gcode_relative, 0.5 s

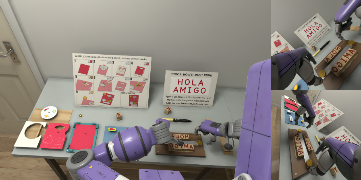R 434 -81 81, 0 0 -100, 72 70 0, 32, tips 15 14 124, 15 79 125, 7 43 74, -10 40 66. L 434 113 81, 0 -1 -100, -97 23 0, 32, tips 15 -14 124, 15 -79 125, 6 -43 74, -10 -40 66. Base. Camera -17 260 894, 67 -1 -74, 4 -100 5

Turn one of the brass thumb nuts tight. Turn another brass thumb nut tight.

T1 G91 G1 X0.0 Y0.0 Z0.0 A0.0 B0.0 C0.0 S31.5
T2 G91 G1 X-0.7 Y-0.1 Z-0.1 A-0.5 B0.0 C4.6 S32.0
